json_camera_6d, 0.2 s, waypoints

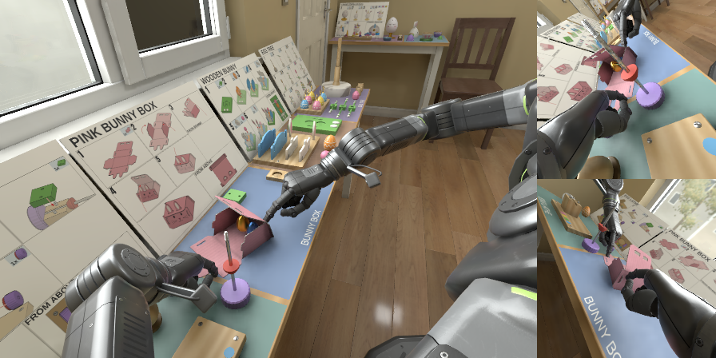R 49 89 680, -32 85 42, -90 -14 -41, 0, tips 33 78 95, 29 110 121, 5 41 64, -10 37 59, -22 38 54. L -132 219 531, 5 81 59, -23 58 -78, 0, tips 33 -78 95, 28 -108 122, 5 -41 64, -10 -38 59, -22 -38 54. Base. Camera 473, -4 -84 -54
{"right": {"position": [0.049, 0.089, 0.680], "rotation": [0.284, 0.514, -0.809, -0.903, -0.141, -0.407], "gripper": 0.000, "thumb": [0.033, 0.078, 0.095], "index": [0.029, 0.110, 0.121], "middle": [0.005, 0.041, 0.064], "ring": [-0.010, 0.037, 0.059], "little": [-0.022, 0.038, 0.054]}, "left": {"position": [-0.132, 0.219, 0.531], "rotation": [0.973, 0.097, -0.209, -0.226, 0.582, -0.781], "gripper": 0.000, "thumb": [0.033, -0.078, 0.095], "index": [0.028, -0.108, 0.122], "middle": [0.005, -0.041, 0.064], "ring": [-0.010, -0.038, 0.059], "little": [-0.022, -0.038, 0.054]}, "base": [0.000, 0.000, 0.000]}

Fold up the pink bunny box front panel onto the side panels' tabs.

{"right": {"position": [0.049, 0.090, 0.680], "rotation": [0.285, 0.514, -0.809, -0.903, -0.141, -0.407], "gripper": 0.000, "thumb": [0.033, 0.078, 0.095], "index": [0.029, 0.110, 0.121], "middle": [0.005, 0.041, 0.064], "ring": [-0.009, 0.037, 0.060], "little": [-0.022, 0.038, 0.054]}, "left": {"position": [-0.129, 0.218, 0.533], "rotation": [0.973, 0.097, -0.211, -0.228, 0.581, -0.782], "gripper": 0.001, "thumb": [0.033, -0.078, 0.095], "index": [0.029, -0.111, 0.121], "middle": [0.005, -0.041, 0.064], "ring": [-0.010, -0.038, 0.059], "little": [-0.022, -0.038, 0.054]}, "base": [0.000, 0.000, 0.000]}
